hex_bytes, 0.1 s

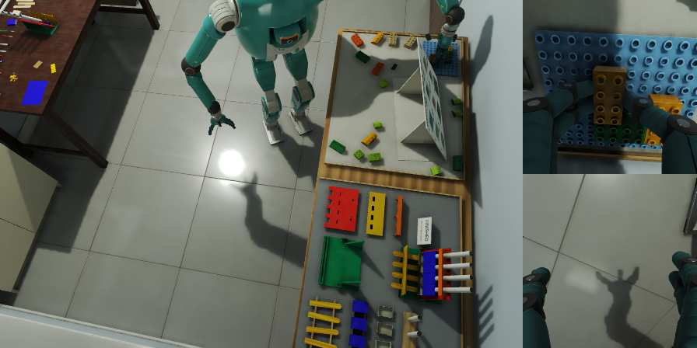R -436 1964 1175, -1 100 0, 95 1 32, 126, tips 0 -75 146, 12 74 147, -12 74 147. L 659 1487 1215, 0 100 -4, 20 4 98, 25, tips 0 20 144, 12 -22 146, -12 -22 146. Base. Camera 2304, -9 91 41, 99 10 0

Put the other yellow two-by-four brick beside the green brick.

8008008008008008000008008008008008008008008008008007FF7F5800800800CC180084380E8007C580D8007C580D800800800
